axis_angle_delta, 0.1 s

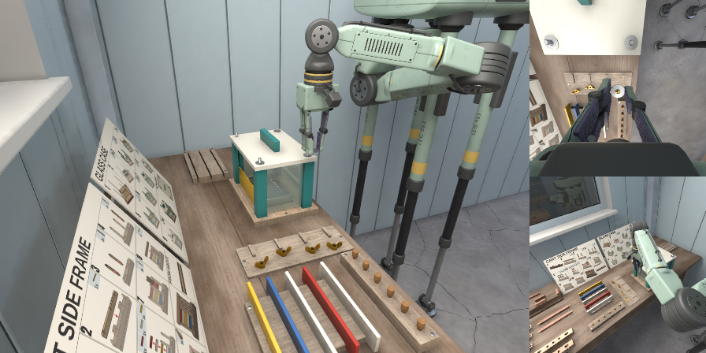R 553 218 965, 0 0 -100, -100 0 0, 21. Base. Camera 921 868 1252, -31 -84 -45, -94 35 -1

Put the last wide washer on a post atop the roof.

position: 1.7 -4.1 1.4; rotation: -0.79 0.61 0.06 0.3; gripper: 0.0
